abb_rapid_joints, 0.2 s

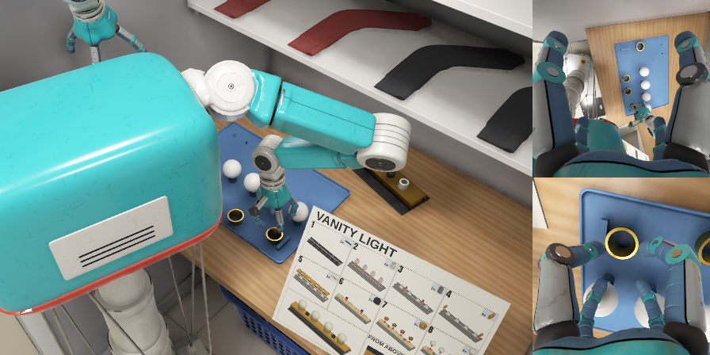R joints -51 59 -15 135 31 -71 48, 20 -406 67, -14 -3 -99, 95 -27 -12, 53, tips 0 -33 123, 33 0 123, 0 33 123, -33 0 123. L joints 153 18 -97 99 130 -52 -113, 272 -141 510, 32 -19 -93, 78 -50 37, 126, tips 0 73 123, 73 0 123, 0 -73 123, -73 0 123. Torso joints 649. Base. Camera -698 70 1157, 58 -36 -73, -51 -86 2
T_ROB_R: MoveAbsJ [-51.3,59.1,-14.7,134.7,30.6,-70.6,47.9], vmax, fine, tool0;
T_ROB_R: g_MoveTo 53.3;
T_ROB_R: Set_thumb [0.0,-33.5,123.0];
T_ROB_R: Set_index [33.1,0.0,123.0];
T_ROB_R: Set_middle [0.0,33.2,123.2];
T_ROB_R: Set_ring [-33.4,0.0,123.4];
T_ROB_L: MoveAbsJ [152.7,17.7,-97.2,98.7,130.1,-52.3,-112.9], vmax, fine, tool0;
T_ROB_L: g_MoveTo 126.1;
T_ROB_L: Set_thumb [0.0,72.7,123.1];
T_ROB_L: Set_index [72.8,0.0,123.1];
T_ROB_L: Set_middle [0.0,-72.8,123.1];
T_ROB_L: Set_ring [-72.8,0.0,123.1];
Set_torso [649.3];
Set_base [0.0,0.0,0.0];

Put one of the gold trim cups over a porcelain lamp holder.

T_ROB_R: MoveAbsJ [-52.2,58.6,-15.8,133.3,29.4,-67.6,46.2], vmax, fine, tool0;
T_ROB_R: g_MoveTo 53.4;
T_ROB_R: Set_index [33.1,0.0,123.6];
T_ROB_R: Set_middle [0.0,33.3,123.1];
T_ROB_R: Set_ring [-33.5,0.0,123.3];
